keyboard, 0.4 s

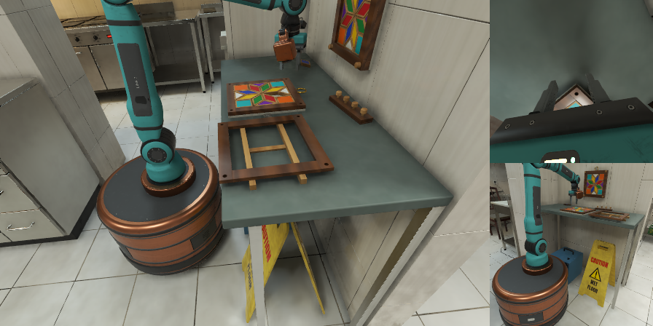R 159 317 988, 3 100 5, 90 0 -44, 54. Camera 1232, -4 63 78, 100 6 0

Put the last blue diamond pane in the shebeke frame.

> d41 w78 k1 q8 j1 z4
